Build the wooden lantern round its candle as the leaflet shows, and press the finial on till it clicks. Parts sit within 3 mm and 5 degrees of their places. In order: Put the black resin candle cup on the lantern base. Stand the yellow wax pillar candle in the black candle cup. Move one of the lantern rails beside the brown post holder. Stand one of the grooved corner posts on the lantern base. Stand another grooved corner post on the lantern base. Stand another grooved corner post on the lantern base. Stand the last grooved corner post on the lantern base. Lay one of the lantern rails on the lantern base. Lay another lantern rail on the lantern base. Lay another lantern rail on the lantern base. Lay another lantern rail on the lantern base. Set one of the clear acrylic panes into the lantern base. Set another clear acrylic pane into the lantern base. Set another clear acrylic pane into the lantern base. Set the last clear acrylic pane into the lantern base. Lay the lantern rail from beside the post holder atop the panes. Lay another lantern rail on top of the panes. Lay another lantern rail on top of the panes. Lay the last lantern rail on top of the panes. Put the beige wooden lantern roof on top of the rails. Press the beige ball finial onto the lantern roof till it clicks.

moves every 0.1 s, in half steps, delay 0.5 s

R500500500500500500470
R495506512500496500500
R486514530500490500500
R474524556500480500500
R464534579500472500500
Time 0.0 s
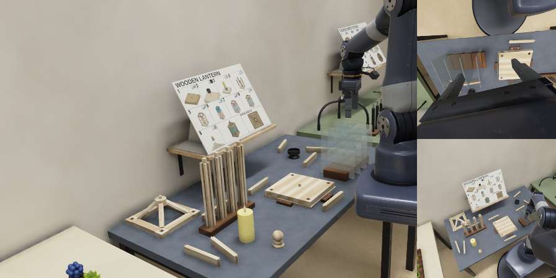C517 R624606634501600500453500412110e637506563

R456542594500466500500
R454546600500464500500
R453546604502464501500
R453546604502462501500
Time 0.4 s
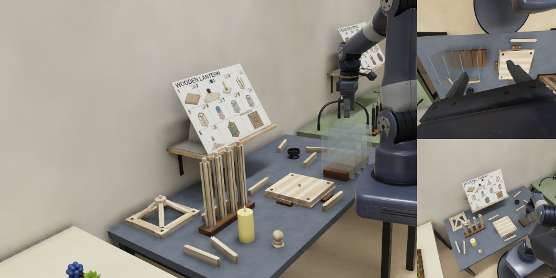C517 R619610643501600500463500407080e635507571

R453546601502462501500
R454548600502464501500
R453552598502464501500
R454556594502464501500
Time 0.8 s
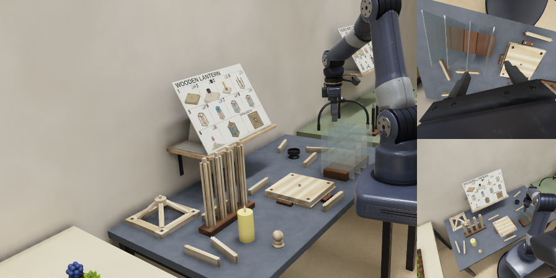C517 R609620665501600500490500401080e628513596

R455560592502464501500
R455562592502464501500
R452564593502464501500
R453564591502464501500
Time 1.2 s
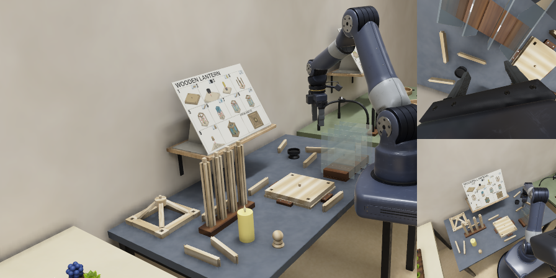C517 R600630685501600499514499401080e620527617

R462572575504470501500
R474582554504476501500
R486572530502486501500
R495554512
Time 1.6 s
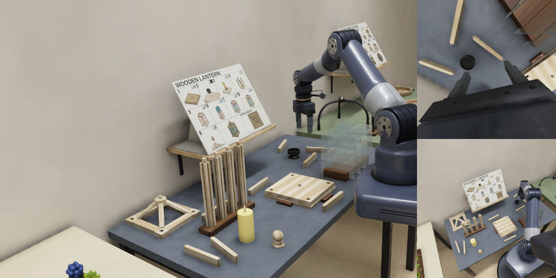C517 R590644706501600499541499409080e613549634

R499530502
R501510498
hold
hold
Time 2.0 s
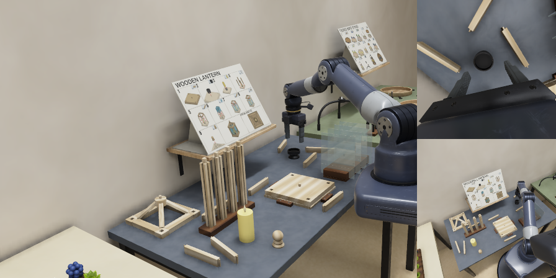C517 R583660718500600499557499418080e609572644

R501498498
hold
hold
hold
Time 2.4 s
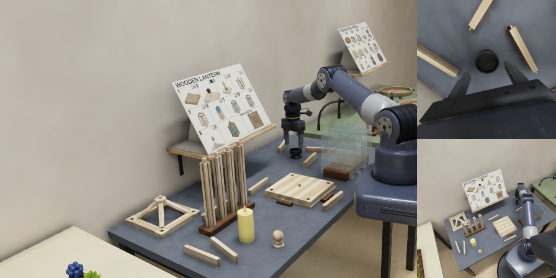C517 R583664719500600500557500418080e609575645

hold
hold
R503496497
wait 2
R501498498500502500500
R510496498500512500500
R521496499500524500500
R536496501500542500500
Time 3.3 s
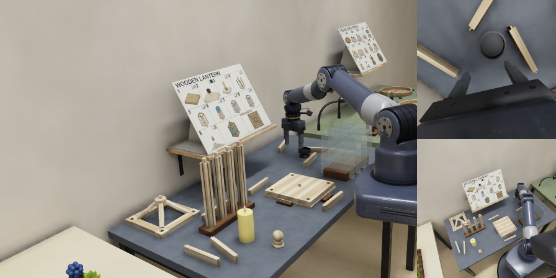C517 R583664718500600500557500418080e609574645

R545498498501554498500
R544502500501552498500
R537512499500542500500
R523532498500526500500
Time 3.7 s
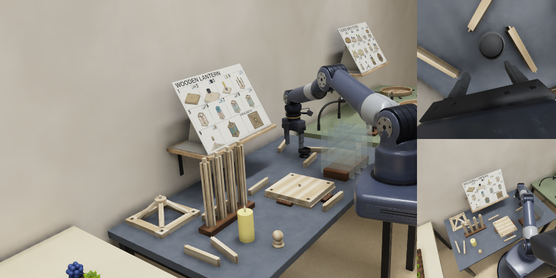C517 R585664718500600500549500413080e610573645

R511548499500512500500
R504546498
R501530498
R500516497
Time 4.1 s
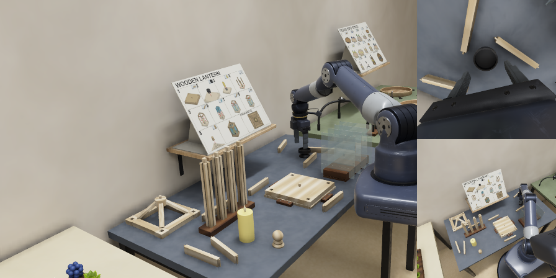C517 R594665719501600500516500401080e614571645

hold
hold
hold
R501498498500500500460
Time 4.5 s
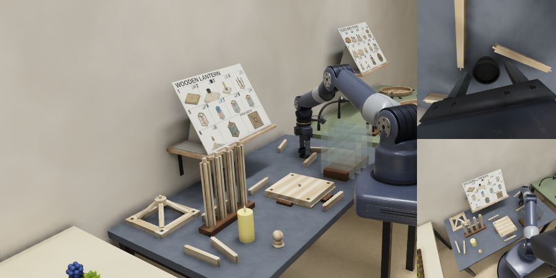C517 R596674719501600500508500400080e615576647

R501498498500500500460
R501498498500500500460
R501498498500500500460
R498498499500500500460
R498498499500500500490
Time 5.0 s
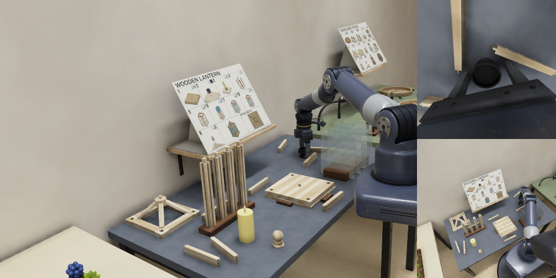C517 R596675719501600500508500400079e615577647

R501498498502500501490
R501498498502500501490
hold
hold
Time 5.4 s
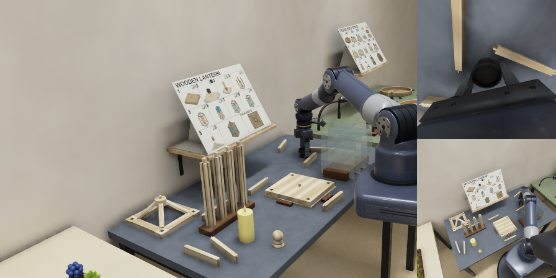C517 R596675719501600500508500400058e615577647

hold
hold
R501476498
R499454494
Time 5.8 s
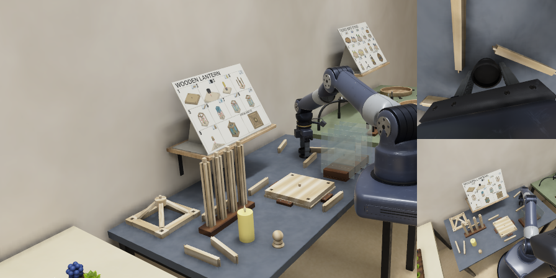C517 R596675719500600500508500400058e615577647

R492442475
R484444448
R475452417
R471464393
R470472382
R471478381
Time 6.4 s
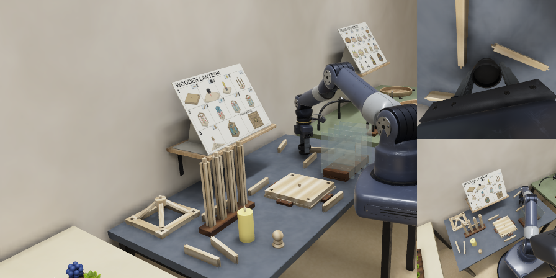C517 R594666715500600501508501400058e615569645

R470482379
R470484379
R471484381
R471486381
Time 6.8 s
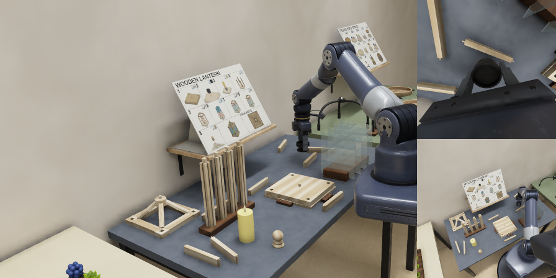C517 R589660695500600501508501400058e611548633

R471488381
R471488381
R471488381
R472494383
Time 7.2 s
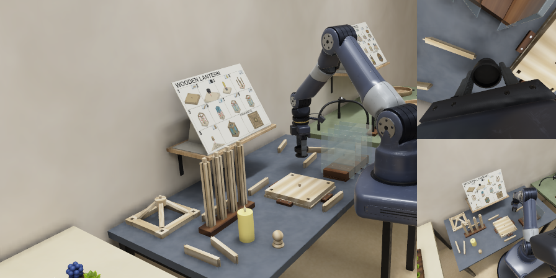C517 R582657669500600501508501400058e607534620

R476510397
R481528419
R488538454
R496536483
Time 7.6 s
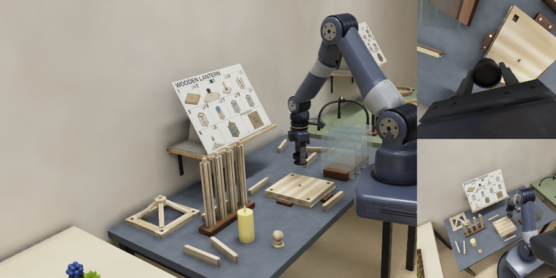C517 R576654643500600501508501400058e603525606

R500522497
hold
hold
hold
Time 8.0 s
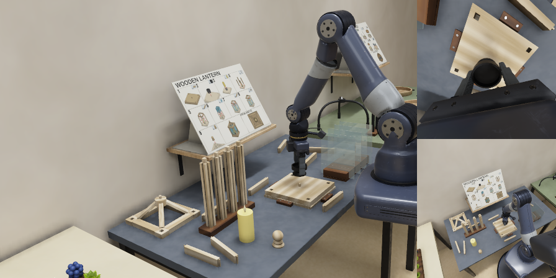C517 R571659625500600501508501400058e597525600

hold
hold
hold
R502500501
hold
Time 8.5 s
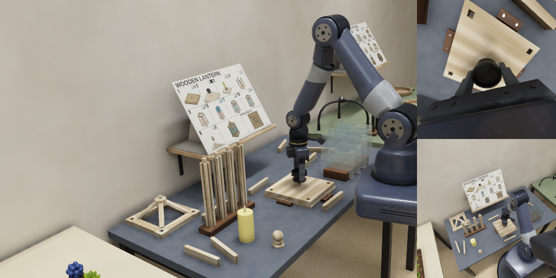C517 R571663625500600500508501400058e596527601

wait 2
R503506500
R503516500
R503520500
R500518500
R501518498
R502520501
R502514501
hold
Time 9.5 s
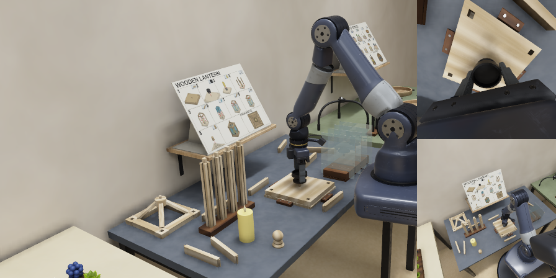C517 R571665625500600500508500400058e594529603

hold
R502502501500502500513
hold
hold
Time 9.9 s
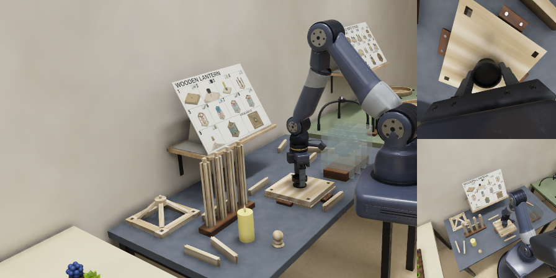C517 R571669625500600500508500400058e592531605

hold
hold
hold
R501474498
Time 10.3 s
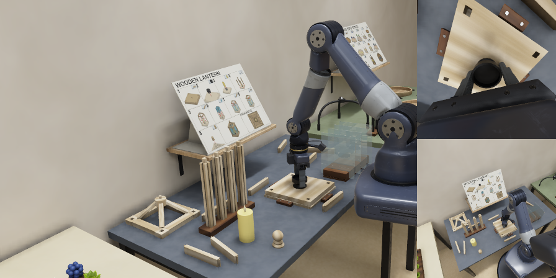C517 R571669625500600500508500400067e592532605

R500448497
R490434484500504500500
R475432467500510500500
R453438438500518500500
R435450413500526500500
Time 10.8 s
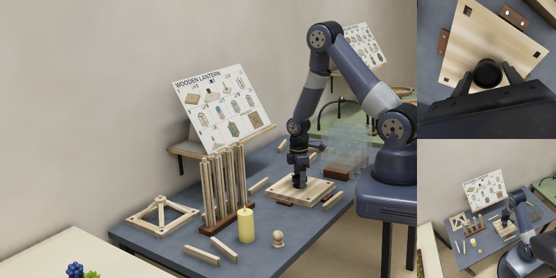C517 R571667625500600500508500400071e593530604

R426460401498528499500
R425466399498528499500
R422468397499530502500
R422470397499532502500
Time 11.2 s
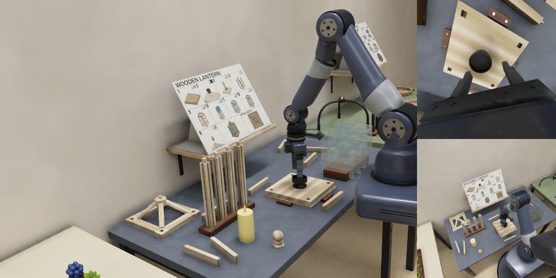C517 R566653617500600501500501400071e598521592

R422468397499530502500
R423470398499530502500
R422470397497530500500
R422470400497530500500
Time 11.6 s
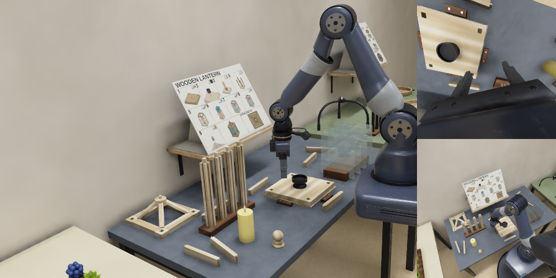C517 R547644592500600501475501403071e595518577

R424470401499530502500
R426476401499530502500
R441504420497524500500
R460532449497516500500
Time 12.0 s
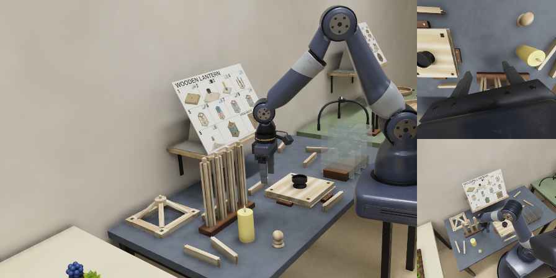C517 R532638572500600501456501410071e590520566

R479544475
R495542493
R502526501
R502508501500500500500
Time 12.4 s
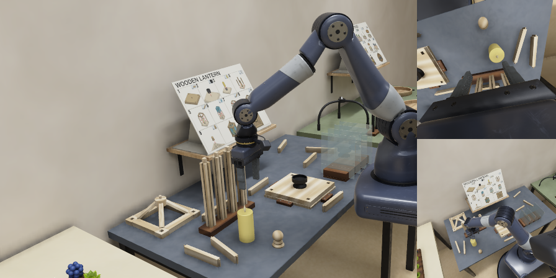C517 R515635551500600501437501423071e582525557

hold
hold
hold
hold
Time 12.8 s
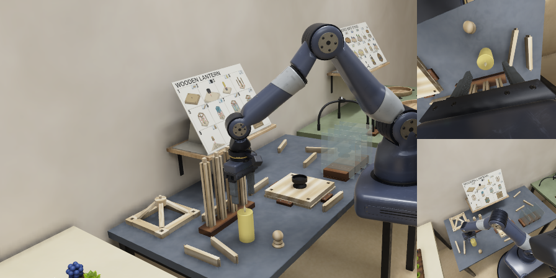C517 R513643549500600500435500424071e577530555

R503498503
hold
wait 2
R503520505
R505542509
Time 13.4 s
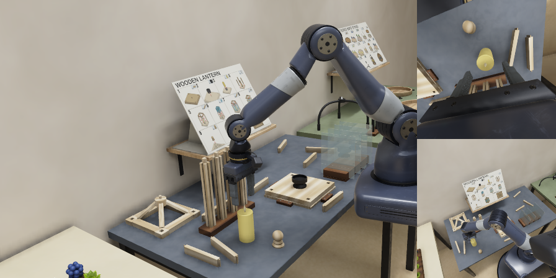C517 R513643549500600500435500424071e577530555

R505562507
R503570503
R502556501
R502536501
R502514501
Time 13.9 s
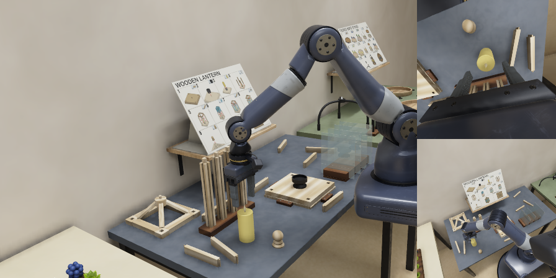C517 R514649550500600500435500424071e574532555

hold
R502498501
hold
hold
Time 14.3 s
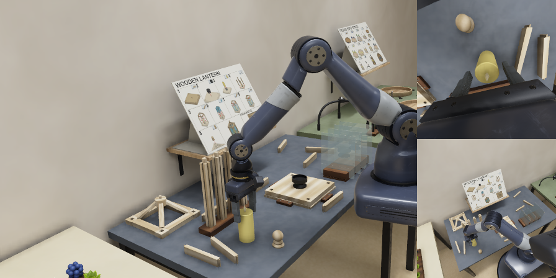C517 R513660550501600500435501424071e568538555

R503498500502500501460
R503498500502500501460
R502498501500500500460
R502498501500500500460
R502498501500500500460
R503498500500500500490
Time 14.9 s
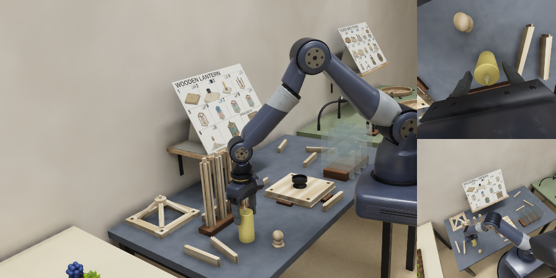C517 R514660550500600501435501424066e568538555

R502498501499500502490
R502498501499500502490
hold
hold
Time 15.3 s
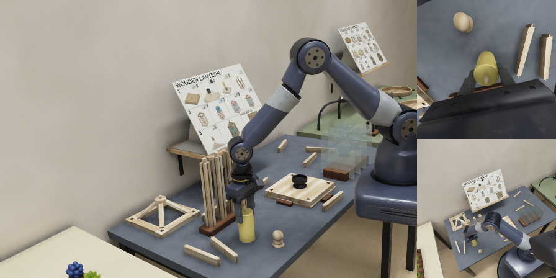C517 R513660550500600501435501424049e568538555

hold
R502500501500500500500
hold
hold
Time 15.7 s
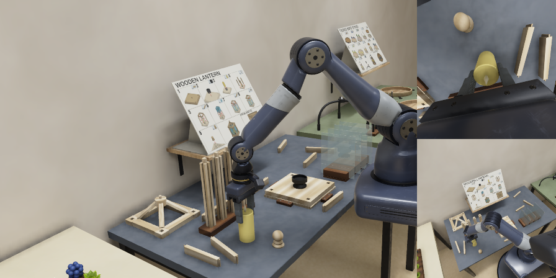C517 R513660550500600501435501424049e568538555

R503478500
R505456504
R518444522
R534442544
R553450567
R568460584
R574468592
R575474595
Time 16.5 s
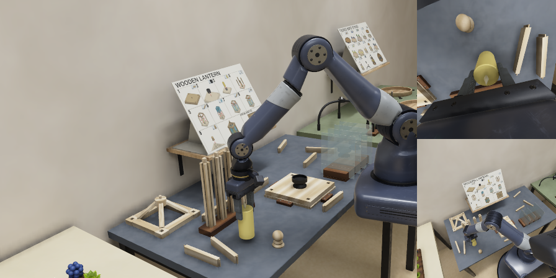C517 R514654551500600501435500424049e573533556

R576476596
R576476596
R573476597
R573478597
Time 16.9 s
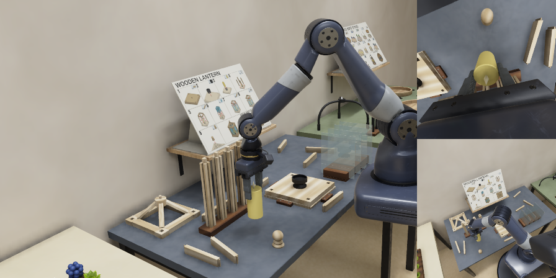C517 R528644569500600500435500424049e585523565

R576478596
R575478595
R575478595
R573482597
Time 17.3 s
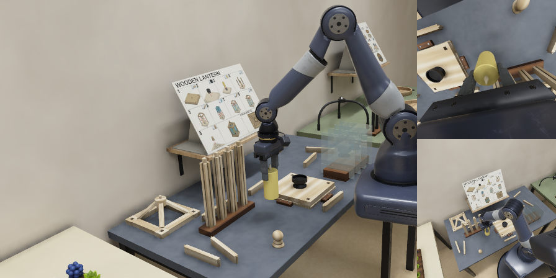C517 R544639590500600500435500424049e597517574

R562500582
R550520565
R529534537
R511534515
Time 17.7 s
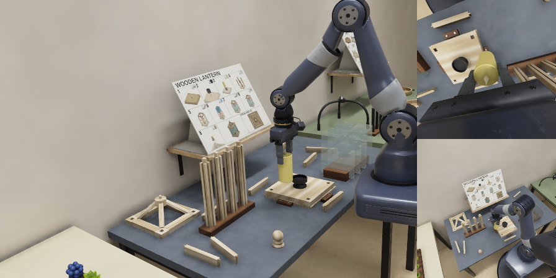C517 R561634610500600500435500424049e608513580

R502520504
hold
R500500500
hold
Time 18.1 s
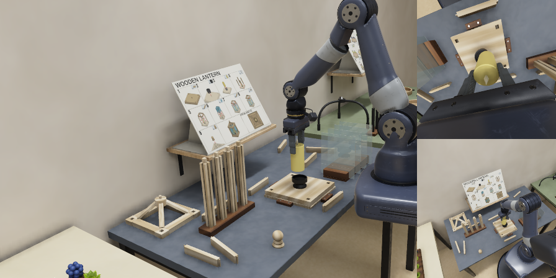C517 R571636624500600500435500424049e610514587

hold
hold
hold
hold
